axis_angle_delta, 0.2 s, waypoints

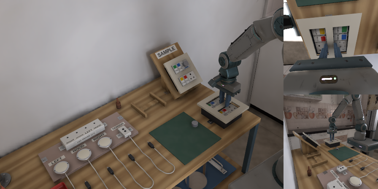R 466 -45 71, 1 0 -100, 99 11 1, 20. Base. Camera -208 698 886, 71 -35 -61, -51 -86 -9

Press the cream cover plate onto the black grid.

position: 0.1 0.2 -0.4; rotation: 0.02 0.50 0.86 0.5; gripper: 1.2
base: 0.0 0.0 0.0
